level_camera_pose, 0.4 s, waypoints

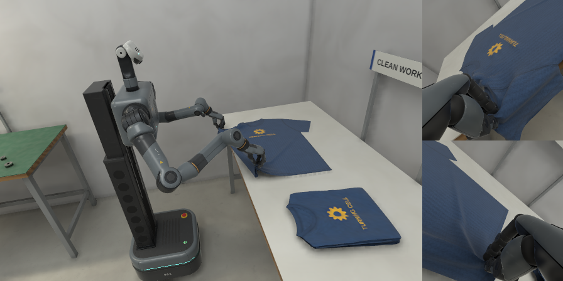R 152 769 1043, 8 100 1, 99 -8 13, 0, tips 15 38 123, 24 50 125, 6 51 124, -13 48 121. L -31 824 1560, 2 100 0, -99 2 -12, 0, tips 13 -44 122, 24 -55 126, 6 -59 128, -13 -48 121. Base. Camera 1655, -5 51 86, 99 11 0
R538692511508600501599492513000t500500500i500500500m500500500r500500500 L492706640502600500401502488000t500500500i500500500m500500500r500500500 B500500500

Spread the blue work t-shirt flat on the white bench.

R536692510508600501599492513000t506534482i498479489m500490494 L488706639500600500401500487000t510468482i498528487m500520490
